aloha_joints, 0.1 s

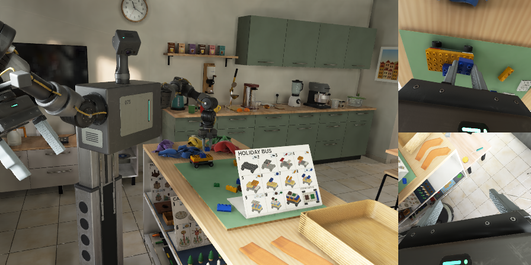R joints -6 123 1 66 -64 55 68, 456 -672 490, 49 27 -83, 40 -91 -6, 110. L joints 78 113 -100 118 -69 -6 48, 172 625 118, 0 1 -100, 72 70 1, 30. Torso joints 833. Base. Camera 975 -1013 702, -45 85 -26, 88 48 5
[1.365, 1.965, -1.744, 2.052, -1.210, -0.104, 0.835, 0.28, -0.103, 2.142, 0.016, 1.158, -1.115, 0.956, 1.184, 1.00, 0.833, 0.000, 0.000, 0.000]

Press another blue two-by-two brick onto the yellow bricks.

[1.357, 2.011, -1.768, 2.149, -1.189, -0.134, 0.954, 0.00, -0.104, 2.142, 0.018, 1.158, -1.115, 0.956, 1.186, 1.00, 0.834, 0.000, 0.000, 0.000]
